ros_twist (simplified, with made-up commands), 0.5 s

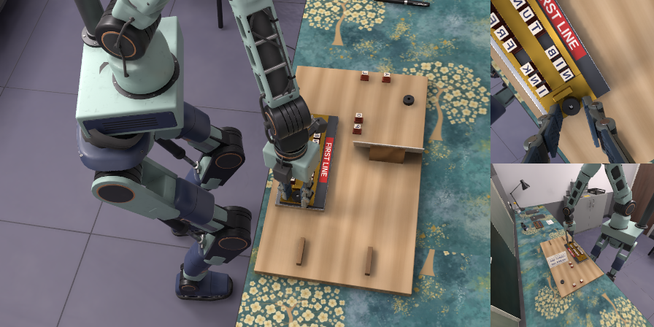R 330 -262 63, 1 0 -100, 85 -53 1, 32. Camera 319 -952 1270, -6 54 -84, 99 -5 -11

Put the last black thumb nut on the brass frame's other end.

twist: {linear: {x: 0.000, y: 0.000, z: 0.024}, angular: {x: 0.00, y: 0.00, z: 0.00}}
gripper: {position: 0.032}
